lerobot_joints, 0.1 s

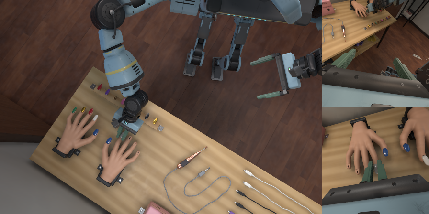R joints -35 131 42 93 -127 47 89, 673 -420 59, 64 -27 -72, -38 -93 2, 12. L joints 109 42 -48 131 -87 74 17, 406 49 268, 21 -72 -66, -95 -31 4, 110. Torso joints 347. Camera 684 -252 1069, -16 -2 -99, -16 99 0
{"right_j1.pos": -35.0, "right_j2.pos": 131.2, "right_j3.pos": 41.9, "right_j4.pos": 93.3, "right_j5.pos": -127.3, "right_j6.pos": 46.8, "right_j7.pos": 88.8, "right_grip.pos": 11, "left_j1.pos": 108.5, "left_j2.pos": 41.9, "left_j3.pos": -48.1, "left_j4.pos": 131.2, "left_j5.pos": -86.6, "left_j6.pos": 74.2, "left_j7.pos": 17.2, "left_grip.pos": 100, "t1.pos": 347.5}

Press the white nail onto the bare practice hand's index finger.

{"right_j1.pos": -35.0, "right_j2.pos": 131.2, "right_j3.pos": 41.9, "right_j4.pos": 93.4, "right_j5.pos": -127.5, "right_j6.pos": 46.8, "right_j7.pos": 89.0, "right_grip.pos": 0, "left_j1.pos": 108.5, "left_j2.pos": 41.8, "left_j3.pos": -48.1, "left_j4.pos": 131.2, "left_j5.pos": -86.6, "left_j6.pos": 74.1, "left_j7.pos": 17.2, "left_grip.pos": 100, "t1.pos": 347.5}
